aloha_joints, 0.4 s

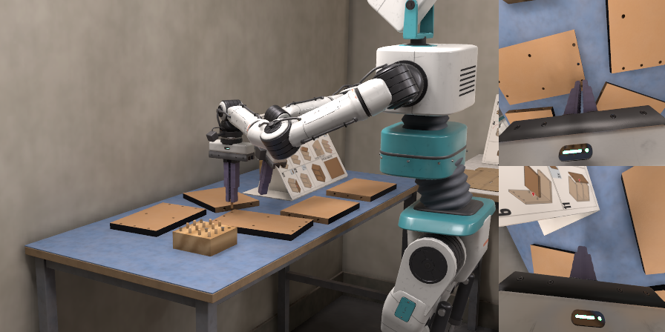R joints 70 4 -86 70 51 -89 10, 556 -29 47, 29 -19 -94, -78 51 -35, 0. L joints 60 19 -55 68 54 -100 -53, 561 156 63, 0 0 -100, 100 -2 0, 6. Torso joints 379. Base. Camera -519 1967 605, 48 -85 -21, -87 -49 0
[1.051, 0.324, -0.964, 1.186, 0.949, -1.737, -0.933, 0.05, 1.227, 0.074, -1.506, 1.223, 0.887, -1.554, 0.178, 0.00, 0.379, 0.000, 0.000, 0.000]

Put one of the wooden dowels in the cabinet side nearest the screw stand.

[1.045, 0.323, -0.965, 1.182, 0.946, -1.726, -0.935, 0.00, 1.227, 0.075, -1.505, 1.224, 0.887, -1.554, 0.178, 0.00, 0.379, 0.000, 0.000, 0.000]
